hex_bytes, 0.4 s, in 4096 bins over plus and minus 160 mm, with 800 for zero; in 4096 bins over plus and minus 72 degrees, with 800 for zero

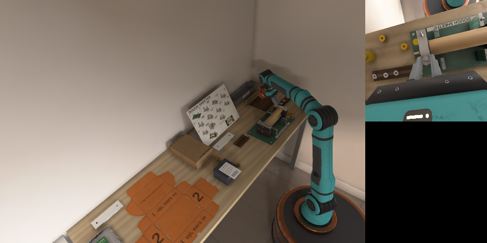R 562 1144 1451, 34 87 -34, -70 -1 -72, 20. Base. Camera 1269, -8 64 76, 99 13 0

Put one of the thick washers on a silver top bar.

87F7FD712800800800DAC800800800
